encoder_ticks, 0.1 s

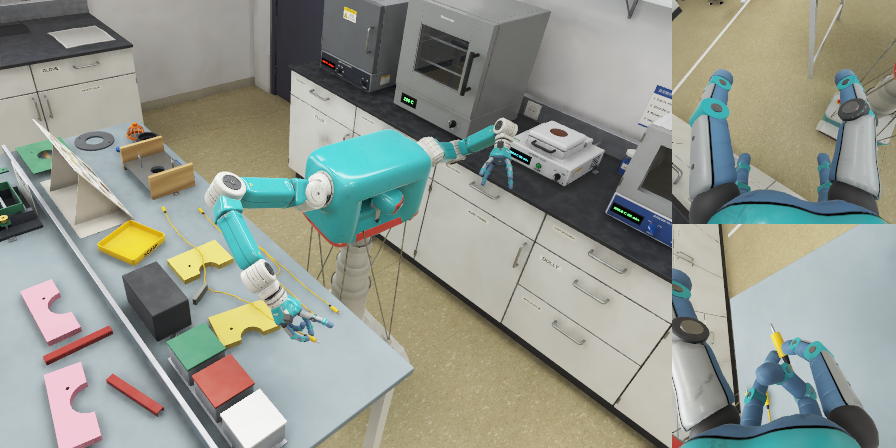R joints 42 114 -56 97 -31 42 -56, 451 -541 122, 57 37 -73, -63 -38 -68, 67, tips 0 -98 106, 6 0 122, 0 -17 79, -15 0 127. L joints -26 57 71 127 -57 94 -89, 239 448 189, 51 -59 -62, -44 -80 40, 126, tips 0 73 123, 73 0 123, 0 -73 123, -73 0 123. Torso joints 369. Base. Camera 1182 -1076 1214, -61 50 -61, 58 81 8
2523,3350,1410,3147,1691,2531,1409,67,0,-98,106,6,0,122,0,-17,79,-15,0,127,1753,2700,2851,3488,1397,3121,1033,126,0,73,123,73,0,123,0,-73,123,-73,0,123,369,0,0,2048

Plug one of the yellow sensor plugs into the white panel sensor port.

2506,3342,1446,3181,1562,2460,1603,67,0,-98,106,1,0,120,0,-17,79,-10,0,125,1753,2700,2851,3488,1398,3121,1033,126,0,73,123,73,0,123,0,-73,123,-73,0,123,369,0,0,2048
